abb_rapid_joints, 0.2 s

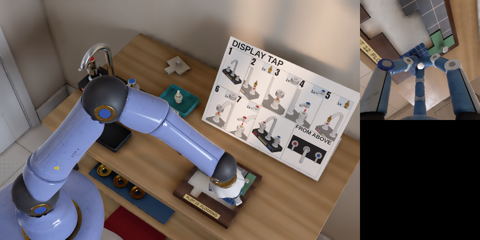R joints 36 32 -22 108 45 38 -29, 405 -361 65, 33 -1 -95, 46 -87 17, 9, tips 0 -12 144, 11 7 144, -12 7 144. Torso joints 489. Base. Camera -199 -572 1212, 51 32 -79, 53 -85 0
MoveAbsJ [36.3,32.2,-21.8,108.0,45.3,38.3,-28.6], vmax, fine, tool0;
g_MoveTo 9.2;
Set_thumb [0.0,-11.7,144.0];
Set_index [10.5,6.5,143.6];
Set_middle [-12.0,6.7,144.1];
Set_torso [488.9];
Set_base [0.0,0.0,0.0];

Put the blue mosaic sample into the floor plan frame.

MoveAbsJ [37.2,33.4,-20.7,108.5,47.2,36.4,-30.0], vmax, fine, tool0;
g_MoveTo 0.0;
Set_thumb [0.0,5.7,133.4];
Set_index [-10.8,-5.6,127.9];
Set_middle [10.9,-6.4,127.2];
Set_base [-0.1,0.1,0.0];
